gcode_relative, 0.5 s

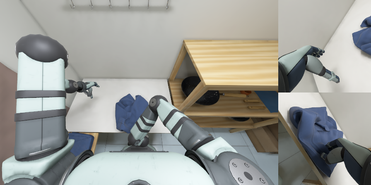R 297 12 15, 7 1 -100, 98 21 7, 0, tips 13 40 100, 18 52 105, 3 52 104, -11 48 102. L 503 321 223, -1 0 -100, -98 20 1, 81, tips 13 10 103, 18 -89 104, 3 -89 105, -11 -90 102. Base. Head 0 56. Camera 125 2 776, 55 0 -83, 0 -100 0

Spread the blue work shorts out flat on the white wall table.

T1 G91 G1 X2.1 Y-1.5 Z18.0 A-0.6 B1.7 C1.2 S0.0
T1 M100 (thumb) 0.0 1.2 -0.7
T1 M100 (index) -0.1 -1.3 -1.2
T1 M100 (middle) 0.2 -1.2 -0.4
T1 M100 (ring) 0.9 -1.0 0.2
